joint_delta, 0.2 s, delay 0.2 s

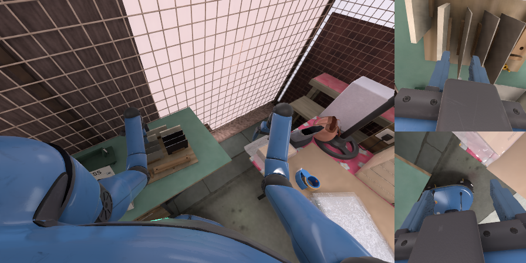R joints 2 33 79 0 -112 -2, 617 -234 226, 0 0 -100, 0 -100 0, 94. L joints 29 22 83 0 -105 -81, 503 450 148, 0 -1 -100, -78 -62 1, 34. Torso joints 747. Base. Camera 101 18 903, 57 14 -81, 24 -97 0

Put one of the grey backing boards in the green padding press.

R500500501500500500500 L503481506496521511500 B500500500
